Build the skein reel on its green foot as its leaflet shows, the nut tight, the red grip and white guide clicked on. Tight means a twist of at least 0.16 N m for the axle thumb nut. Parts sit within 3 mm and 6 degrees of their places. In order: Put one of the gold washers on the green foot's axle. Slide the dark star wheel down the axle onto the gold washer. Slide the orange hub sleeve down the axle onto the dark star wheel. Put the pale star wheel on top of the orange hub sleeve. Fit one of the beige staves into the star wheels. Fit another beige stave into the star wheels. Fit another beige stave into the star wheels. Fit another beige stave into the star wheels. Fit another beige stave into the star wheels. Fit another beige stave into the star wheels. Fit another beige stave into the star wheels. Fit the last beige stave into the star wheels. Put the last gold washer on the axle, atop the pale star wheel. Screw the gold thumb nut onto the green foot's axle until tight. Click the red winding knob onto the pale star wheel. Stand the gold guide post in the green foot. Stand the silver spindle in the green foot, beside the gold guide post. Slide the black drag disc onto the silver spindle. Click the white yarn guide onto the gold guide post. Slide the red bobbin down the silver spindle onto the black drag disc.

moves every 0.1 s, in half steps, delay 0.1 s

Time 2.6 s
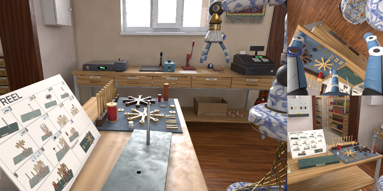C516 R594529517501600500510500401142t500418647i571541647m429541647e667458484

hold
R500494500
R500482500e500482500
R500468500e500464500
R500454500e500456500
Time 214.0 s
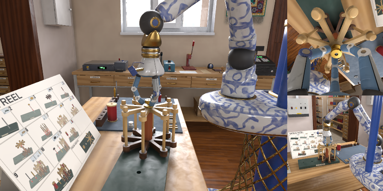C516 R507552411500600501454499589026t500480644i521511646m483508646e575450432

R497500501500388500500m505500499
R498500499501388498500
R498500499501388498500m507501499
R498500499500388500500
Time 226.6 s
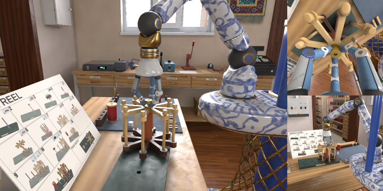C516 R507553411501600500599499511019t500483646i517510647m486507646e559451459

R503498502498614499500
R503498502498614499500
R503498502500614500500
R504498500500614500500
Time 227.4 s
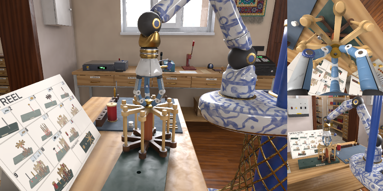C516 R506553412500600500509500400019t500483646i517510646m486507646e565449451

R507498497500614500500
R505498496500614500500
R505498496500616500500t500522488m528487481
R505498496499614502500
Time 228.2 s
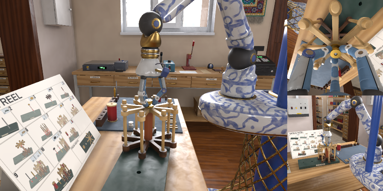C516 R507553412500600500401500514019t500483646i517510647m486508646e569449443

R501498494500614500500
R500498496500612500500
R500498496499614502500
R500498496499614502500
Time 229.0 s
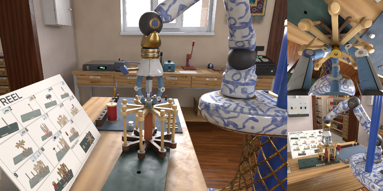C516 R507553411500600501515499599019t500483646i518510647m487509646e574450433

R498498499498536499500
R498498499497536501500
R500498500499538502500
R500498500500538500500
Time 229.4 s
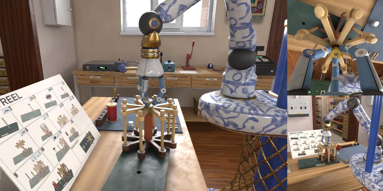C516 R507553411500600501543499590019t500483646i518510647m487509646e575451431

R500498500498536499500
R499498502498536499500
R499498502498536499500
R499498502498536499500
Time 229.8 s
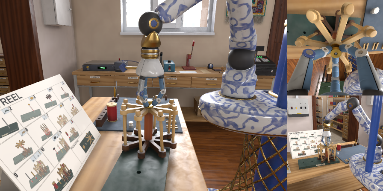C516 R507553411500600501566499575019t500483646i518509647m487509646e575451429

R499498502499538502500t500521489i470485480
R500498500499538502500
R502498501498536499500
R501498503498536499500
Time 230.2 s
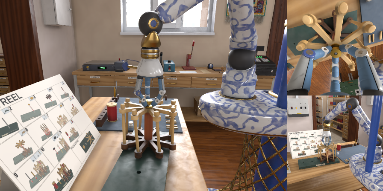C516 R507553411500600501584499555019t500483646i518509647m487509646e576452428

R501498503500536500500
R502498501499536502500e509506482
R502498501497536501500e514510471
R502498501498528499500
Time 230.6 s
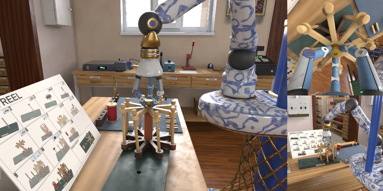C516 R507553411500600501594499533019t500483646i518509647m487508646e577453425

hold
Rt501522488i469486480m526486481
hold
Rt501521489i471487481m525486482
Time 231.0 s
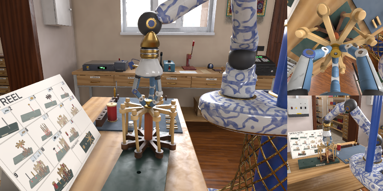C516 R507553411501600500598499521019t500483647i518509647m487508646e578454422

Rt500510496i485493493m513493493
R502498501499502502500t500499500i500499500m501500500e505502496
Ri501500500m499501500e506502494
R502498501500500500500t500499500i502501500m499501500
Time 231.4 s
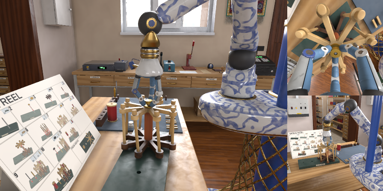C516 R507553411500600500598500520022t500481647i519509647m486509647e579455422

R502498501500468500500t500499499m498501499e500502496
R501498503500420500500t500498499i502502499m498502499
R502498501501390498500t500495499i503503499m493504499
R499500502501386498500i502502500m494503500
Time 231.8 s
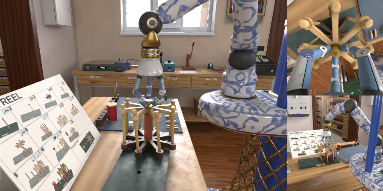C516 R507553411500600500583499556027t500479646i521511646m483510646e579454422

R500500500500384500500t500497500
R500498500500382500500
R499498502500382500500i499500500
R500500500500384500500
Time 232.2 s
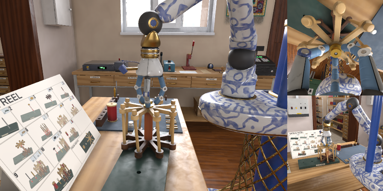C516 R507553411500600501510499600034t500475646i523512647m478513646e576451428

R500500500500384500500
R500498500500384500500
R500498500500414500500
R502500501500462500500
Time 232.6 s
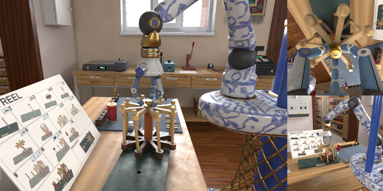C516 R507553411500600501432499573034t500475646i522512647m478513646e573450434

hold
R499500502500500500500
hold
hold
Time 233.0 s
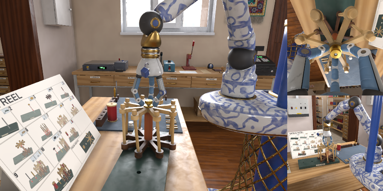C516 R507553411500600501425499566034t500475646i522512647m478513646e573449435

Rt500504500i496498500m504498500
hold
Rt500504500i496498500
Rt500504500i496497500m504498500
Rt500504500i496497500m504498500
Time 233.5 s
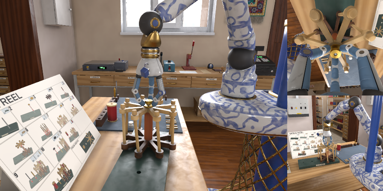C516 R507553411500600501425499567027t500478646i519511647m481511646e573449435

Rt500504500i499500500m504498500
Rt500501500i497499499m502499499
Rt500509496i486492493m512493494
Rt500516491i477487485m521487486
Rt500515492i479488487m520489488
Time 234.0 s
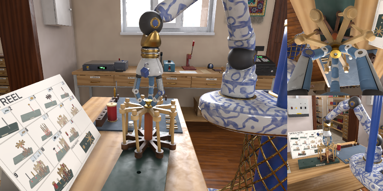C516 R507553411500600501425499567022t500482647i517510647m483510647e573449435

R502500501500510500500m520489488
R502498501500526500500
R503498499498536499500i479490488
R501498498498540499500t500516492i476489486m521486486
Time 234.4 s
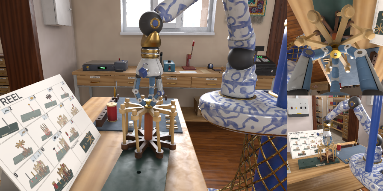C516 R507553411499600501429499571020t500483646i516508646m484510646e573450435

R500498500500540500500t500517491i474489484m523484485
R502498501500540500500t500519489i471488481m525483482
R502498501500540500500
R503498499500540500500m525483481
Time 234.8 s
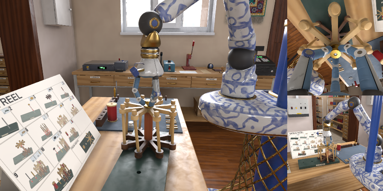C516 R507553411500600501457499590020t500483646i517508647m484510646e574450433

R503498499498540499500i470488481
R502498501498540499500
R502498501500540500500
R503498499499540502500
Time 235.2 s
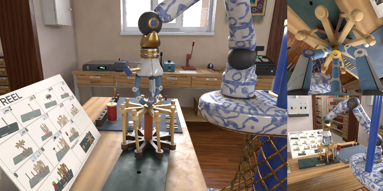C516 R507553411500600501485499599019t500484645i517507647m485511646e575451431

R503498499497540501500
R503498499498540499500i469489481m525481482
R503498499500538500500
R503498499500538500500
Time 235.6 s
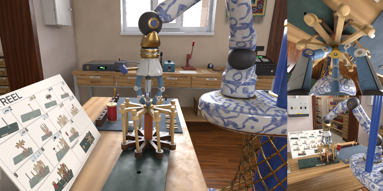C516 R507553411500600501515499599019t500484645i517507647m485511646e575451430

R503498499498540499500i469490480
R503498499498540499500e508506486
R503498499499540502500
R503498499499540502500
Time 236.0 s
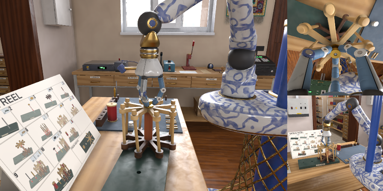C516 R507553411501600501540499592019t500483645i517508647m484510646e576452427

R503498499498540499500
R504498498498540499500
R504498498500540500500
R506498499500538500500
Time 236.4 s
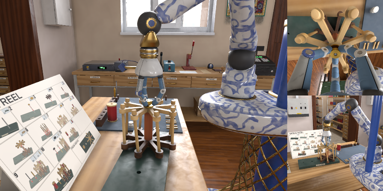C516 R506553411501600500568499573020t500483645i516508646m484510646e577453425

R504498498499528502500
R504498498499514502500t500519490i469491480m525482481
hold
hold
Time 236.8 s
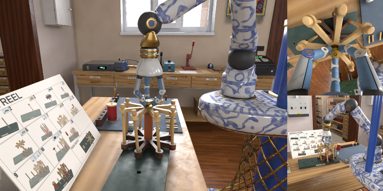C516 R507553412500600500581499558020t500483645i516508647m484509646e578454423

hold
hold
R502498501500500500500
hold
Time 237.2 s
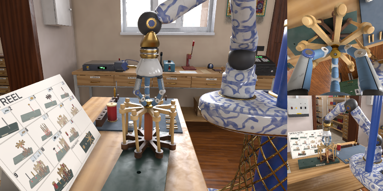C516 R507553412500600501582499557020t500483646i516508646m484509646e578454423

R501498498
hold
R502500501500500500500
hold
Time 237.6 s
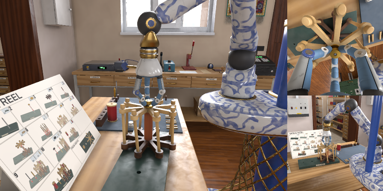C516 R506553412501600501582499557020t500483646i516509646m483509646e578454423

Ri470491481m527484481
hold
Rt500518491i474488484m525486484
R503498499t500508496i487496494m512493494
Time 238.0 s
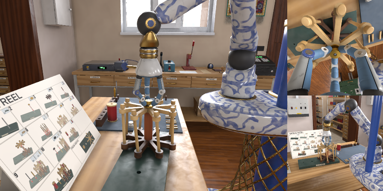C516 R506553412501600501582499557020t500483646i515509646m483509646e577454423

R504498498t500499500i500501500m499500500
R505498496t500499500i501501500
R504498498499498502500t500499500i501501500m498501500
R503498499499464502500t500499500i501502500m498501500
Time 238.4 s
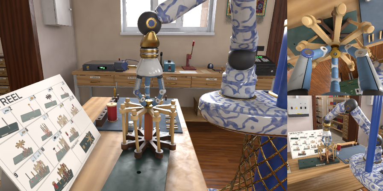C516 R507553412501600501582499557023t500480646i518509647m482509646e578454423

R503498499500416500500t500497499i502502499m496502500
R500498500500388500500t500497499i502502499
R498498499500382500500
R500500500500382500500
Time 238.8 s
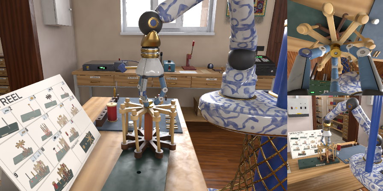C516 R507553411500600500544499590030t500478646i520511646m479510646e577452427

R500500500500384500500m500501500
R501500503500382500500t500499501i501501500
R499498502500384500500m500501500
R500498500502384501500
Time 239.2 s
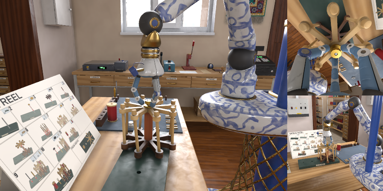C516 R507553411500600500458500591032t500476646i521512646m479511646e574450434

R500500500502386501500
R500500500500418500500
R500500500498466499500
hold
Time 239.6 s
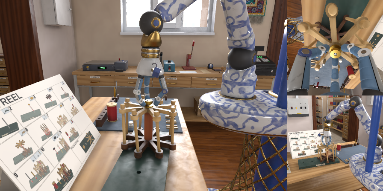C516 R507553411499600500406499535033t500476646i521513646m478512646e572449438

Rt500499500
Rt500501500m501500500
Rt500505500i497498500m504498500
hold
Rt500505500i497498500m504498500
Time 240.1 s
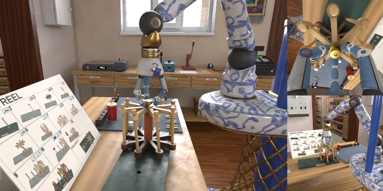C516 R507553411500600500405500532029t500478646i520512646m480511647e572449438

Rt500505500i497498500m501500500
Rt500505500i497498500m500501500
Rt500501500i497498500
Rt500502499i499499499m503498499
R499500502t500510495i488493494m514491493
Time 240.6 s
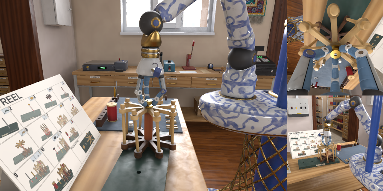C516 R507553411500600500405500532023t500483647i517510647m481511647e572449438

Rt500517492i481489489m521487488
Rt500516492
R500498500500512500500i481491489m520488488
R500498500500528500500t500516492
R500498500500536500500t500516491i480491488m521487487
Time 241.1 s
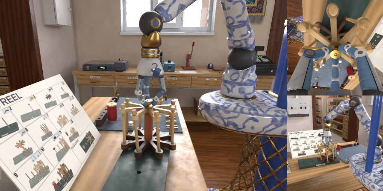C516 R507553411500600500407500536019t500484646i516508646m483510646e572449438

R500498500500540500500t500517491i480490488m521486487
R499498502500540500500i479490488
R501498503500540500500t500517491i479490487m522486486e508502486
R502498501500540500500t500519489i477489485m524485484
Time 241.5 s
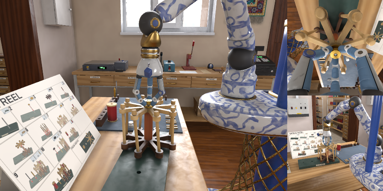C516 R507553411500600500418500558019t500485646i516508645m483510646e573449437

R502498501500540500500t500521488i475487483m526483482
R501498503500540500500
R501498503500538500500i474488483
R502498501500538500500
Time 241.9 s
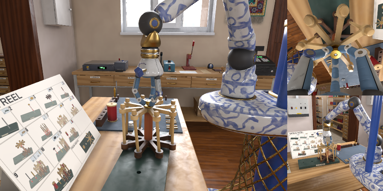C516 R507553411500600500442500582019t500485646i516508645m483510646e574450434

R502498501500540500500
R503498502500540500500
R503498502500540500500
R503498502500540500500
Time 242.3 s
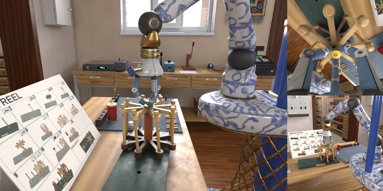C516 R507553411500600500469500595019t500485646i516508645m484510646e574450432

R503498502500540500500
R503498502500540500500
R503498502500540500500
R503498502500538500500i473489483m525482482
